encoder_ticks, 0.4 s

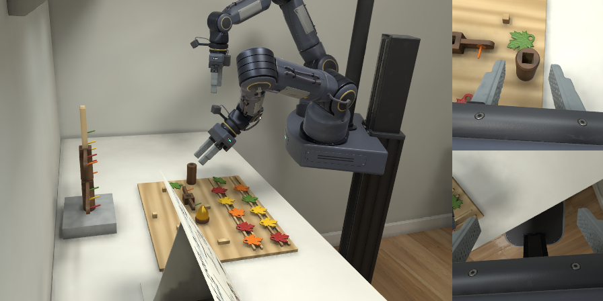R joints -30 37 4 89 -21 67 44, 446 3 286, 0 0 -100, 0 -100 0, 110. L joints 40 62 43 132 37 -80 127, 452 244 100, 64 30 -71, 43 -90 0, 49. Torso joints 573. Base. Camera 252 1440 591, 9 -93 -36, -99 -12 6
1706,2472,2096,3057,1810,2812,2550,110,2504,2749,2533,3555,2470,1137,3496,49,573,0,0,2048

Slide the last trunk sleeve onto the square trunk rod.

1706,2472,2096,3057,1810,2811,2550,110,2505,2758,2524,3546,2460,1140,3496,49,573,0,0,2048
